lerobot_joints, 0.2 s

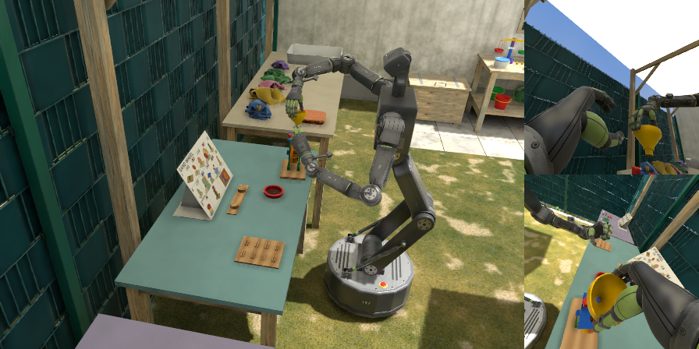R joints 112 34 -114 78 -26 59 130, 508 -71 343, -20 20 -96, 23 96 16, 94, tips 16 -9 124, 20 99 125, 4 101 125, -12 98 121, -28 95 107. L joints 7 40 -13 106 -9 38 99, 458 153 338, 26 -97 0, -48 -13 -87, 46, tips 15 -16 124, 24 -78 126, 6 -77 125, -10 -40 66, -22 -39 59. Torso joints 467. Base. Camera 208 2113 1282, 19 -83 -52, -97 -23 2
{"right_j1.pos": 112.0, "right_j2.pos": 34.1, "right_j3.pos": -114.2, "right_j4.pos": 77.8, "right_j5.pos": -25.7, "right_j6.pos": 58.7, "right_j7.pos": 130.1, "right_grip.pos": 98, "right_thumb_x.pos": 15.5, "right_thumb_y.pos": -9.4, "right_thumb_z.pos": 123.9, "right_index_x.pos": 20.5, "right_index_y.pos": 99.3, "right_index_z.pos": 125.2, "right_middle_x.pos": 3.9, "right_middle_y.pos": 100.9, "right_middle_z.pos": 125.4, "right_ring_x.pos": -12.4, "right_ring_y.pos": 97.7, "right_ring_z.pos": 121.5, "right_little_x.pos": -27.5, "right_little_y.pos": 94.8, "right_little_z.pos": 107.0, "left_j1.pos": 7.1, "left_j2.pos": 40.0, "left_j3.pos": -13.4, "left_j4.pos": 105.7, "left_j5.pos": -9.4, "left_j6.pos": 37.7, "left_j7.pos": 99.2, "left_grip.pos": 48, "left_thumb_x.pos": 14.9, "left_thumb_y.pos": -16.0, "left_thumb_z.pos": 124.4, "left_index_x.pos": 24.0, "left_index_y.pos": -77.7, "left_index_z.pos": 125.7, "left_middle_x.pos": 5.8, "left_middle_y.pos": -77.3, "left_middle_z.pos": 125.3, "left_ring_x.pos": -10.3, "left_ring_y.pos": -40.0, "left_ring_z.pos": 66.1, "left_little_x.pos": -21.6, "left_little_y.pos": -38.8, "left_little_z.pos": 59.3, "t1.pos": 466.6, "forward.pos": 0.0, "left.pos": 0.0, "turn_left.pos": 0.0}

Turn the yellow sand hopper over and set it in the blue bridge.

{"right_j1.pos": 114.5, "right_j2.pos": 31.9, "right_j3.pos": -116.0, "right_j4.pos": 80.0, "right_j5.pos": -32.5, "right_j6.pos": 59.1, "right_j7.pos": 125.3, "right_grip.pos": 82, "right_thumb_x.pos": 14.5, "right_thumb_y.pos": 14.6, "right_thumb_z.pos": 127.9, "right_index_x.pos": 19.1, "right_index_y.pos": 86.2, "right_index_z.pos": 127.2, "right_middle_x.pos": 4.9, "right_middle_y.pos": 91.1, "right_middle_z.pos": 126.1, "right_ring_x.pos": -11.4, "right_ring_y.pos": 93.7, "right_ring_z.pos": 121.5, "right_little_x.pos": -27.5, "right_little_y.pos": 95.1, "right_little_z.pos": 107.5, "left_j1.pos": 7.2, "left_j2.pos": 40.1, "left_j3.pos": -13.4, "left_j4.pos": 105.7, "left_j5.pos": -9.4, "left_j6.pos": 37.7, "left_j7.pos": 99.2, "left_grip.pos": 48, "left_thumb_x.pos": 14.8, "left_thumb_y.pos": -16.2, "left_thumb_z.pos": 124.4, "left_index_x.pos": 24.1, "left_index_y.pos": -77.6, "left_index_z.pos": 125.7, "left_middle_x.pos": 5.8, "left_middle_y.pos": -77.2, "left_middle_z.pos": 125.3, "left_ring_x.pos": -10.3, "left_ring_y.pos": -39.9, "left_ring_z.pos": 66.1, "left_little_x.pos": -20.7, "left_little_y.pos": -39.0, "left_little_z.pos": 58.8, "t1.pos": 466.6, "forward.pos": 0.0, "left.pos": 0.0, "turn_left.pos": 0.0}
